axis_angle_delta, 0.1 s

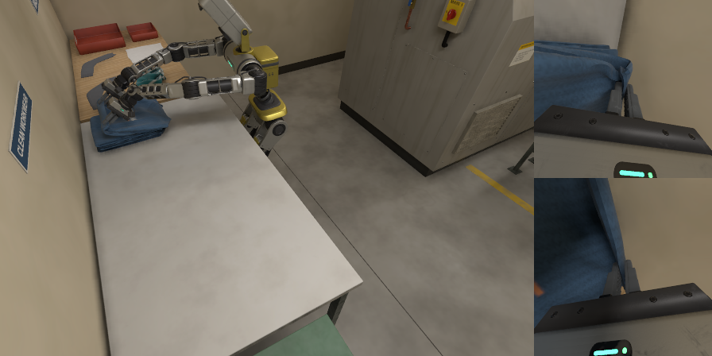R 780 -139 134, 83 8 -55, 54 6 84, 8. L 761 56 132, 83 8 -55, 54 6 84, 7. Base. Camera 474 1460 973, -25 -66 -71, -93 36 -1

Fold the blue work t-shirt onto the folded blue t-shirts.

right position: 0.9 0.1 -0.5; rotation: 0.17 -0.99 0.00 2.9; gripper: 0.8
left position: 0.9 0.1 -0.4; rotation: 0.17 -0.99 0.00 2.9; gripper: 0.5
base: 0.0 0.0 0.0
